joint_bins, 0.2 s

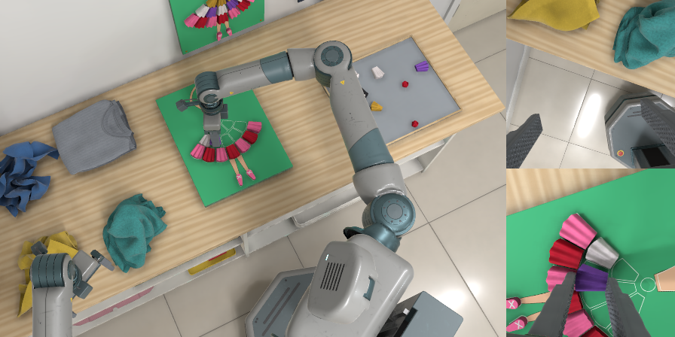R joints 94 42 -102 91 -79 80 10, 635 -246 865, -9 11 -99, 60 -79 -14, 40. L joints 123 52 -104 102 -68 98 -130, 561 324 1104, 0 0 -100, 0 -100 0, 128. Torso joints 642. Base. Camera 118 228 2479, 21 -27 -94, -81 -59 -1

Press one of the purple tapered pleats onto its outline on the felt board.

128 128 128 128 128 128 128 67 128 128 128 128 128 128 128 255 128 128 128 128
